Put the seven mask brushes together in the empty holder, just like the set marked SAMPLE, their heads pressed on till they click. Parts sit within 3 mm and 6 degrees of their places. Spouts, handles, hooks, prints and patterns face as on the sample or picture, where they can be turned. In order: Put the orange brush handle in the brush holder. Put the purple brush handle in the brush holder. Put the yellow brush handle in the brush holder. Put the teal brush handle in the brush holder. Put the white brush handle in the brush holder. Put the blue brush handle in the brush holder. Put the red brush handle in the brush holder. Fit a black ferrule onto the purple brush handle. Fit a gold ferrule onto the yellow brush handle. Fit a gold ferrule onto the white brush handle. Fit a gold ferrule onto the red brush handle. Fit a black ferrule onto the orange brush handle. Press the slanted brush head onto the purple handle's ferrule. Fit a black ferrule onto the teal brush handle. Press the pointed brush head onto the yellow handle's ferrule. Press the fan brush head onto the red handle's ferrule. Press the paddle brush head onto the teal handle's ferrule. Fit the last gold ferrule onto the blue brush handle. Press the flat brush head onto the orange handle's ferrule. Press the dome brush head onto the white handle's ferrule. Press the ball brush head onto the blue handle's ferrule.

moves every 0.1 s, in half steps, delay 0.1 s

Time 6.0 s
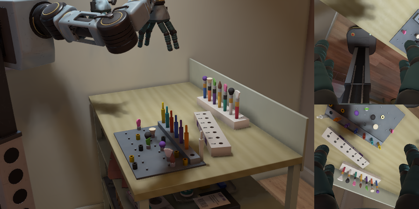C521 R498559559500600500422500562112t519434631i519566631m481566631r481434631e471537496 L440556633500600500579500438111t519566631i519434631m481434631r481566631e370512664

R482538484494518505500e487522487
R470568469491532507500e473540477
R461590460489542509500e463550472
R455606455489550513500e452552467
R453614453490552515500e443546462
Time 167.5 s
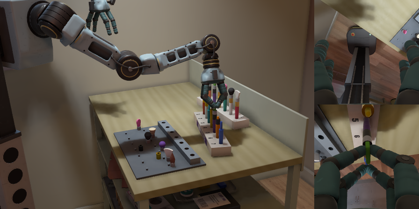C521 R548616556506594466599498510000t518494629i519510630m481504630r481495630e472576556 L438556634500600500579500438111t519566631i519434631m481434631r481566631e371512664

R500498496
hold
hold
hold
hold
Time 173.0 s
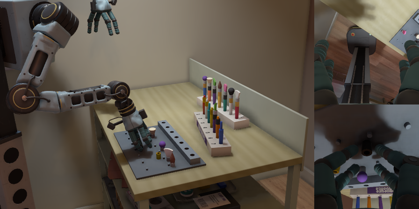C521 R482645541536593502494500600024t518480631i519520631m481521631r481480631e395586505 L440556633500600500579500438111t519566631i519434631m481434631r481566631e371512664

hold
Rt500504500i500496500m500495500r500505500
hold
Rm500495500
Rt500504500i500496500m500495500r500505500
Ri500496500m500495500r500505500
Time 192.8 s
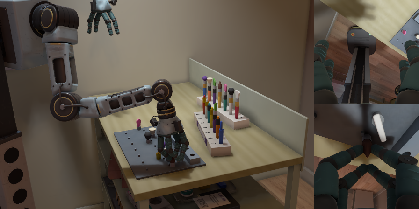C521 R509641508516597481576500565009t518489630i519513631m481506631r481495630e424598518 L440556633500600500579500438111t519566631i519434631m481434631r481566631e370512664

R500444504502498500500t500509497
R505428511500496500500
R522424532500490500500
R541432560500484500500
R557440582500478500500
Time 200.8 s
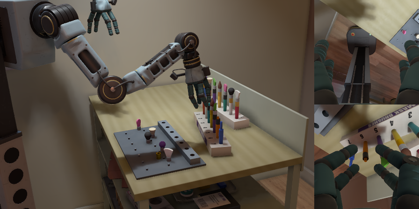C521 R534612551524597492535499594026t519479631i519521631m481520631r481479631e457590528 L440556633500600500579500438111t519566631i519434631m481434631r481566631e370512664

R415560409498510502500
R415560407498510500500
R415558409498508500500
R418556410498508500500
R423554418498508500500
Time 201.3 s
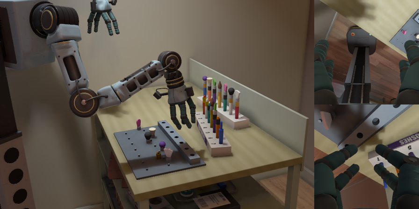C521 R518624533523597491541499591026t519479631i519521631m481520631r481479631e436596518 L440556633500600500579500438111t519566631i519434631m481434631r481566631e370512664

R436544431498508500500
R450534447
R468520467
hold
R491502493
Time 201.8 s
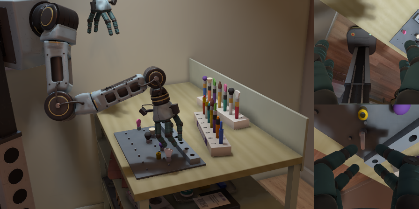C521 R506633520522597489544500590026t519479631i519521631m481520631r481479631e420596513 L440556633500600500579500438111t519566631i519434631m481434631r481566631e371512664

hold
hold
hold
R504510498t500502499i500495498m500496499r500504499
R510522495t500511496i500481493m500483494r500517494e509504509
R509532495t500504499i500493498m500494498r500506498
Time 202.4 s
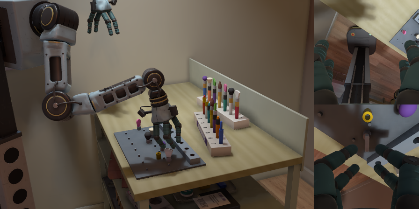C521 R506634519522597489544500590025t519479631i519521631m481520631r481480631e419596513 L440556633500600500579500438111t519566631i519434631m481434631r481566631e371512664

R504532498t500512496i500481492m500481492r500519492
R498524498t500499501i500501501m500500501r500500501
Rt500507498i500490496m500489496r500511496
R496506498t500494504i500513506m500511505r500489505
Rt500493503i500514505
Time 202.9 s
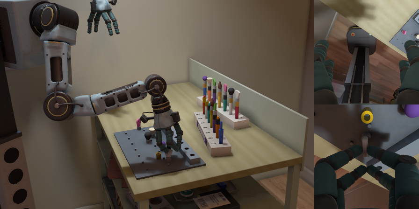C521 R507639518522597489544500590005t519487629i519508627m481507627r481493627e420596514 L440556634500600500579500438111t519566631i519434631m481434631r481566631e370512664

Rt499492503i500516505
Rt500497501i500506502
Rt500501500i500499500
hold
Rt500507499i500492499m500495500r500505500
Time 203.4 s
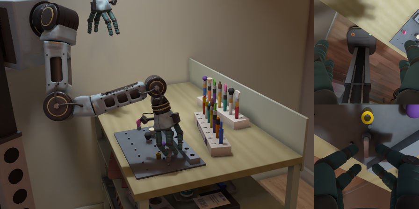C521 R507639518522597489544500590024t519481632i519520632m481517631r481483631e420596514 L440556633500600500579500438111t519566631i519434631m481434631r481566631e371512664

Ri500493499
Rt500506500i500493500m500495500r500506500
Rt500505500i500494500m500495500r500506500
Rt500505500i500494500m500495500r500505500
Rt500505500i500494500m500495500r500505500
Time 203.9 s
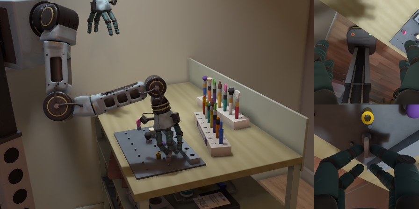C521 R507639518522597489544500590007t519489631i519512632m481512631r481488631e420596514 L440556633500600500579500438111t519566631i519434631m481434631r481566631e371512664

Rt500500499i500499500m500495500r500506500
Rt500504498i500494497m500496498r500504498
Rt500517491i500474484m500477486r500523486
Rt500528482i500459468m500463470r500537470
R498492500t500533476i500455458m500458460r500541460
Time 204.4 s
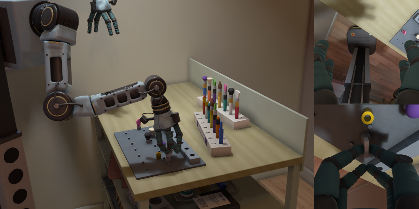C521 R507639518522597489544500590002t519491631i519509631m481506630r481495630e420596514 L440556633500600500579500438111t519566631i519434631m481434631r481566631e371512664

R498472500502500500500t500532477m500459461
R500450504502498500500t500531478r500540461
R506434515502490500500m500460462
R514430535500478500500r500540462
R527440565500458500500
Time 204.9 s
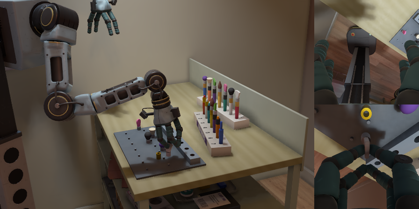C521 R507633519522597490543499590000t519493630i519508631m481505630r481496630e421596513 L440556633500600500579500438111t519566631i519434631m481434631r481566631e371512664

R540454592500440502500
R548464609500428502500
R549468617500422500500
R549470619500420500500e586484513
R548470622502418500500
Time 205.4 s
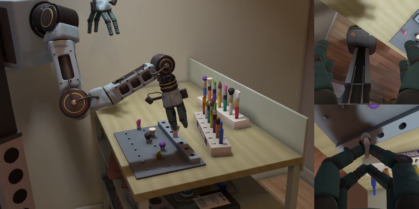C521 R515624536524597498507500600000t519493630i519508631m481505630r481496630e434594512 L440556633500600500579500438111t519566631i519434631m481434631r481566631e370512664

R546470622502420500500
R546470622502420500500
R545470620502420500500
R545470618502420500500
R543470618502420498500
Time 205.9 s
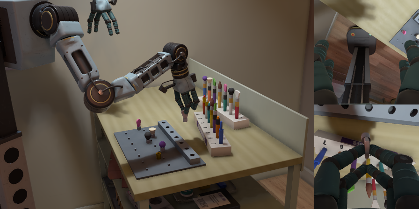C521 R525619561520597511454500589000t519493630i519508631m481505630r481496630e452589516 L440556633500600500579500438111t519566631i519434631m481434631r481566631e370512664

R543470618502420498500e583458563
R543470616502420500500e579456576
R543470616502418500500
R543468616502418500500
R541468614504420498500
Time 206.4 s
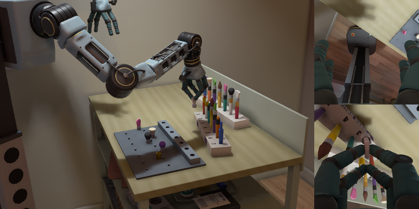C521 R534614584511597520414499551000t519493630i519508631m481505630r481496630e469580529 L440556633500600500579500438111t519566631i519434631m481434631r481566631e370512664

R539470612504422498500
R535474603502428498500t500530479i500455458
R527484584502440498500
R519494560502458498500
R508500535502474498500
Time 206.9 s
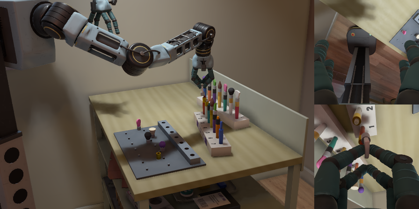C521 R542609605499597523400498503000t519493630i519508631m481505630r481496630e480567549 L440556634500600500579500438111t519566631i519434631m481434631r481566631e370512664

hold
hold
hold
hold
hold
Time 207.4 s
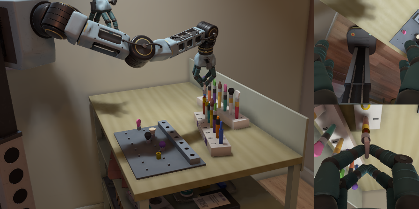C521 R543610610497597524400499491000t519493630i519508631m481505630r481496630e481564554 L440556633500600500579500438111t519566631i519434631m481434631r481566631e370512664

hold
R496502498500500498500
R494504499500498498500
R494506499
R494506501
R496506500
R496506500
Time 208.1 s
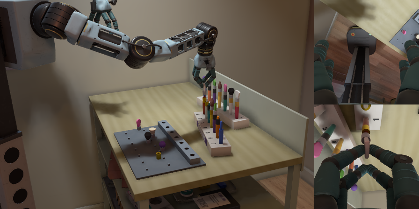C521 R543611610498597523400500490000t519493630i519508631m481505630r481496630e480564554 L440556633500600500579500438111t519566631i519434631m481434631r481566631e370512664

R496508498
R496508498
hold
hold
hold
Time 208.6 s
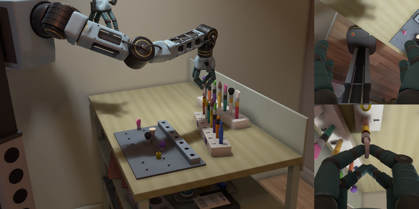C521 R543612610498597523400500490000t519493630i519508631m481505630r481496630e480565554 L440556633500600500579500438111t519566631i519434631m481434631r481566631e370512664

Rt500530480i500455457
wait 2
R498504500
R502506500
R504510502
R502514502
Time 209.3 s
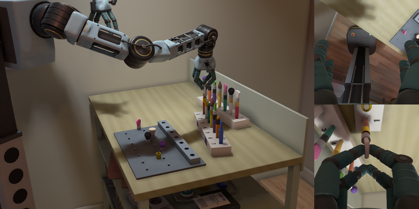C521 R543613610498597523400500490000t519493630i519508631m481505630r481496630e480564555 L440556633500600500579500438111t519566631i519434631m481434631r481566631e370512664

R500520502
R500524500
R500528500
R500532500
R500534502
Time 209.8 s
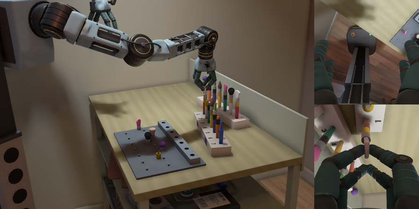C521 R544614610498597523400501490000t519493630i519508631m481505630r481496630e481563557 L439556633500600500579500438111t519566631i519434631m481434631r481566631e371512664

R498538500t500531478i500456460
hold
R496534500
R498518498
R498502496
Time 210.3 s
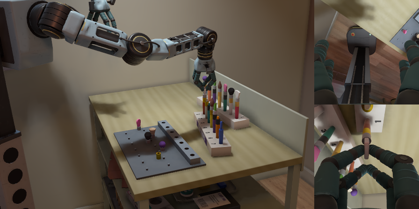C521 R543615610499597523400501490000t519492629i519508630m481505630r481496630e480563558 L438556633500600500579500438111t519566631i519434631m481434631r481566631e371512664

R498498496
hold
hold
hold
hold
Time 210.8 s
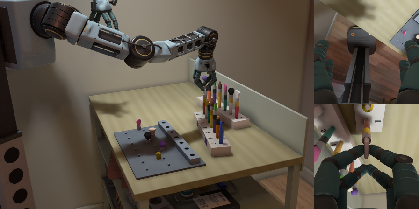C521 R544614610498597523400500490000t519492629i519508630m481505630r481496630e480564556 L440556633500600500579500438111t519566631i519434631m481434631r481566631e371512664

hold
Rt500524485i500463472m500467473r500533473
Rt500509496i500486493m500487493r500513493
Rt500499500i500501500m500501500r500499500
Rt500497500i500503500m500503500r500497500
Rt500495500i500505500m500505500r500495500
Rt500491500i500507499m500509500r500491500
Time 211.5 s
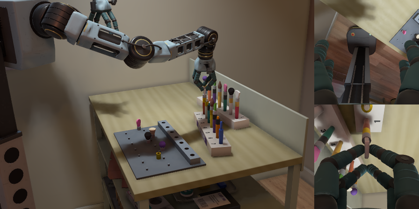C521 R543614610498597523400500490004t519490630i519511631m481507630r481493630e480564555 L440556633500600500579500438111t519566631i519434631m481434631r481566631e370512664

Rt500491501i500507500m500508501r500491501
Rt500496501i500504500m500507501
R496494498r500496501
R496476498
R490458497500502500500r500498500
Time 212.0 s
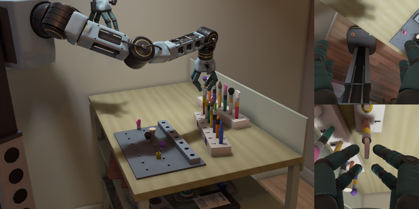C521 R543615610498597523400500490019t519482631i519517631m481516631r481484631e480565555 L440556633500600500579500438111t519566631i519434631m481434631r481566631e370512664

R462454488500512500500
R429464478500522500500
R400492469500530500500
R383518465500534500500e444582414
R379538463500536502500
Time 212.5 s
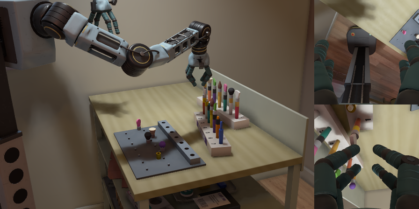C521 R536608608501597524400501500019t519482631i519517631m481517631r481482631e478571546 L440556634500600500579500438111t519566631i519434631m481434631r481566631e370512664

R377546463500538502500
R377550461500538502500
R377552461500538502500
R377552461500538502500e414552435
R377552461500538502500e409546440
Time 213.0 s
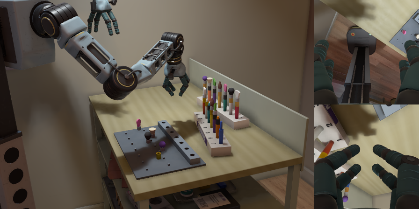C521 R513617601507597523403501525019t519482631i519517631m481517631r481482631e464585530 L440556634500600500579500438111t519566631i519434631m481434631r481566631e370512664

R379552461500538502500e405540444
R379550461500538502500e401532445
R381550463500538502500e402524448
R387546464500536502500e404516452
R406538470500530500500e419510461
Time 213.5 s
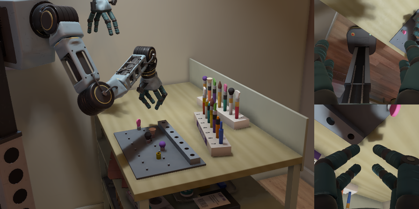C521 R489627593512597521413501549019t519482631i519517631m481517631r481482631e445593518 L440556633500600500579500438111t519566631i519434631m481434631r481566631e370512664

R427528476500522500500
R454518485500514500500
hold
hold
hold
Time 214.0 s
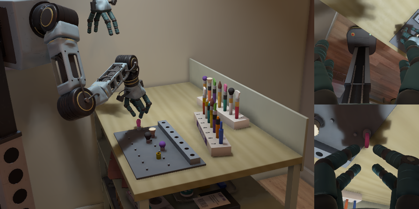C521 R476633589516597519421501561019t519482631i519517631m481517631r481482631e433594512 L440556633500600500579500438111t519566631i519434631m481434631r481566631e371512664

hold
hold
R502504504500510500500
R507512505500518502500
R507526507500518502500
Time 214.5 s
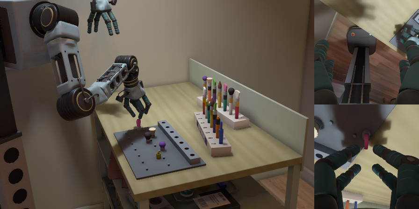C521 R476634589516597518423500564019t519482631i519517631m481517631r481482631e433594512 L440556633500600500579500438111t519566631i519434631m481434631r481566631e371512664

R505534506500514500500
R502528502
hold
hold
hold
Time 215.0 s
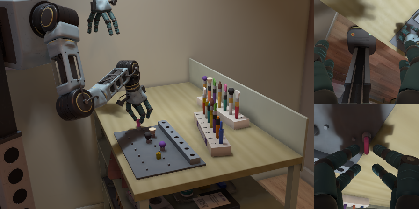C521 R477639590517597517428500569019t519482631i519517631m481517631r481482631e431595514 L440556633500600500579500438111t519566631i519434631m481434631r481566631e371512664

R496500500
hold
Rt500504500i500496500m500495500r500505500
hold
Rt500504500
Rt500504500i500496500m500495500r500505500
Rt500504500m500495500r500505500
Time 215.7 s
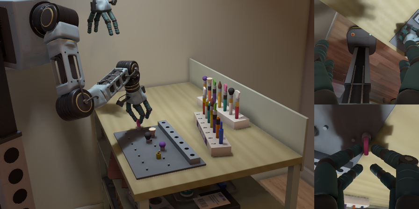C521 R477639590517597517428500569012t519486631i519514631m481513631r481486631e431595514 L440556633500600500579500438111t519566631i519434631m481434631r481566631e371512664

Rt500504500i500496500
Rt500504500i500496500m500495500r500505500
Rt500504500m500495500r500505500
Rt500499500i500501500r500505500
Rt500512494i500482491m500483491r500517491
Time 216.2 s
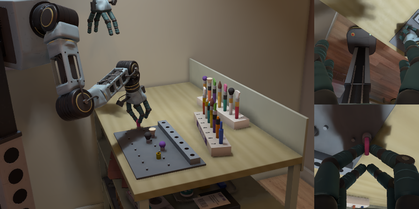C521 R477639590517597517428500569004t519491631i519511631m481507631r481492631e431595514 L440556633500600500579500438111t519566631i519434631m481434631r481566631e371512664

Rt500524486i500465476m500467475r500533475
Rt500532477i500456461m500458458r500542459
R498494500t500530478m500459459
R498476500i500456461m500459460
R500456500
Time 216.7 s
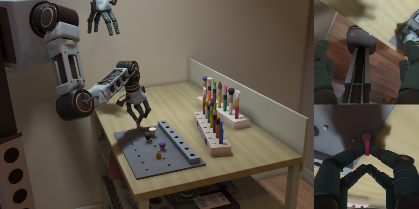C521 R477639590517597517428500569000t519493629i519509630m481504630r481495630e431595514 L440556633500600500579500438111t519566631i519434631m481434631r481566631e371512664

R512436499500496500500
R528426499500490500500e536498514
R562432497500478500500e558492518
R590442496500466500500e577484520
R614452495500458500500e591476520
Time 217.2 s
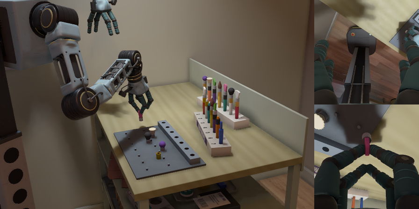C521 R481628590516597518425500566000t519493629i519509630m481504630r481495630e436595515 L440556633500600500579500438111t519566631i519434631m481434631r481566631e371512664

R624456494500454500500
R628456494500454500500
R628456494502454500500
R628456492502454498500
R626456492502454498500
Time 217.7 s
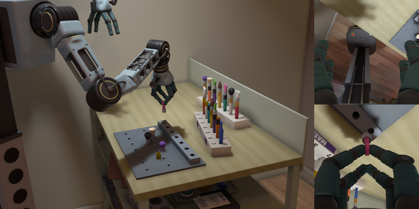C521 R505620589509597522408499540000t519493629i519509630m481504630r481495630e455588519 L440556633500600500579500438111t519566631i519434631m481434631r481566631e370512664

R626456492502454498500
R626456492502454498500e582436551
R626458490500456498500e577432562
R618462491500458498500
R596476491500466498500
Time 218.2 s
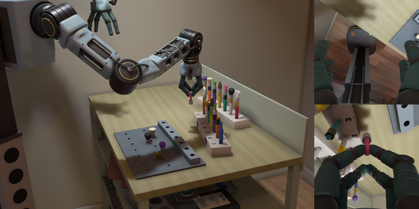C521 R531611588501597524400499509000t519493629i519509630m481504630r481495630e472576528 L440556633500600500579500438111t519566631i519434631m481434631r481566631e370512664

R570490492500474496500
R540498496500484496500
hold
R504500500
hold
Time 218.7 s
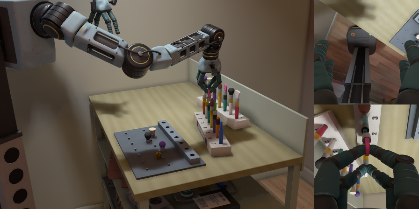C521 R545609587497597524400499491000t519493629i519509630m481504630r481495630e480567536 L440556633500600500579500438111t519566631i519434631m481434631r481566631e370512664

hold
Rt499529480i500456460
R496500498
R496502498
R496506496500498500500
R496508496
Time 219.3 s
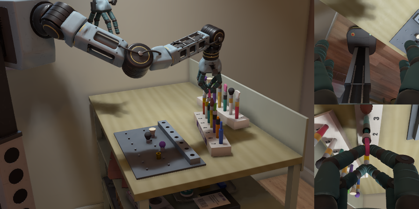C521 R545609587498597524400500491000t518493629i519509630m481504630r481495630e480567536 L440556633500600500579500438111t519566631i519434631m481434631r481566631e370512664

R496508498
R496506500
R496506500
R496506498
R498508498
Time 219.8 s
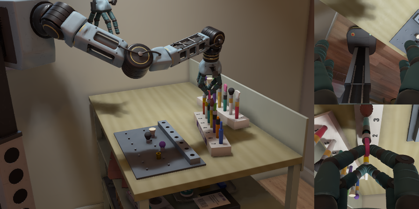C521 R545611586497597524400500490000t518493629i519509630m481504630r481495630e480568536 L440556633500600500579500438111t519566631i519434631m481434631r481566631e370512664

hold
hold
hold
hold
R500506500
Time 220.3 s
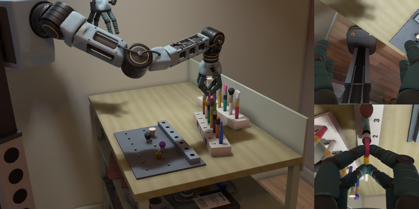C521 R545612586498597524400500490000t518493629i519509630m481504630r481495630e480568537 L440556633500600500579500438111t519566631i519434631m481434631r481566631e370512664

R502508500
R504514500
R502520500
R502526500
R500532500
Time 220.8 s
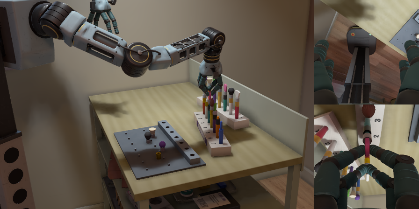C521 R546612586498597524400500490000t518493629i519509630m481504630r481495630e480567538 L439556633500600500579500438111t519566631i519434631m481434631r481566631e371512664

R502538500t500530479i500457462
R502542500
R502548498
R500536500
R498538500
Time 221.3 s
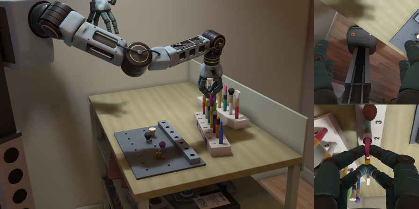C521 R546614586498597523400500490000t518493629i519509630m481504630r481495630e480567539 L439556633500600500578500438111t519566631i519434631m481434631r481566631e371512664

R498534500
R498518498
R498502498
R500500498
R498500498
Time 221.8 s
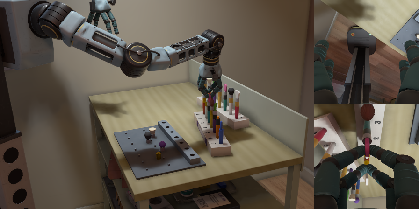C521 R546614586498597523400500490000t518493629i519509629m481504630r481495630e480568538 L439556634500600500579500438111t519566631i519434631m481434631r481566631e371512664

hold
hold
hold
hold
R498498500500500500500
hold
